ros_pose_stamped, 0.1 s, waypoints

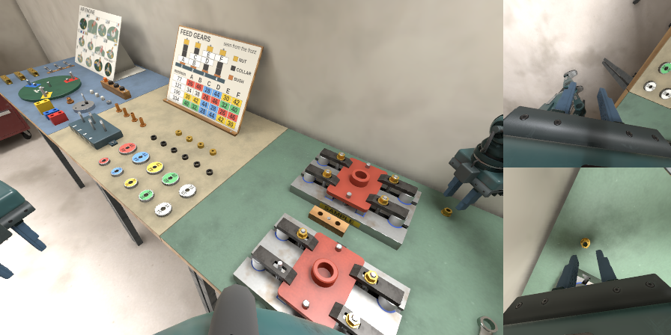R 477 -538 925, -1 0 -100, -100 -8 1, 33. L 319 356 1032, 0 0 -100, 86 -52 1, 41. Base. Camera 112 -4 1408, 72 -4 -69, -5 -100 0
right_pose: {position: {x: 0.4769, y: -0.5377, z: 0.9255}, orientation: {x: 0.733, y: -0.680, z: -0.003, w: 0.003}}
right_gripper: {position: 0.0335}
left_pose: {position: {x: 0.3188, y: 0.3555, z: 1.0322}, orientation: {x: 0.870, y: 0.492, z: 0.001, w: 0.003}}
left_gripper: {position: 0.0406}
base: {forward: 0.0000, left: 0.0000, turn_left: 0.000}

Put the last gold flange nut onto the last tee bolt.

right_pose: {position: {x: 0.4789, y: -0.5493, z: 0.9022}, orientation: {x: 0.744, y: -0.668, z: -0.002, w: 0.004}}
left_pose: {position: {x: 0.3196, y: 0.3557, z: 1.0325}, orientation: {x: 0.868, y: 0.496, z: 0.003, w: -0.001}}
base: {forward: 0.0000, left: -0.0002, turn_left: 0.001}
